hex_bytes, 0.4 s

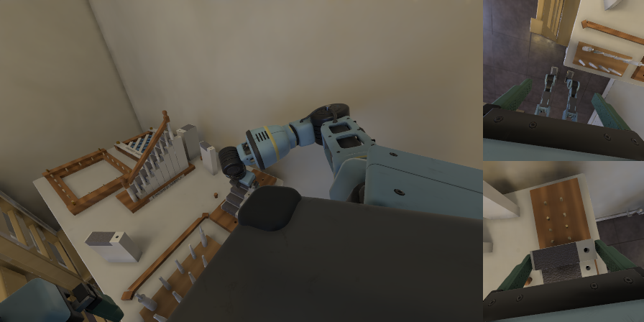R 17 500 478, 25 90 37, 83 0 -55, 110. L -211 305 -5, 0 100 0, 53 0 85, 110. Base. Head -57 38. Camera 607, 0 62 79, 100 0 0

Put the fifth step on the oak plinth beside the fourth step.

97A7AB5BB88E7D46C8000800800800800800800000800800800800800
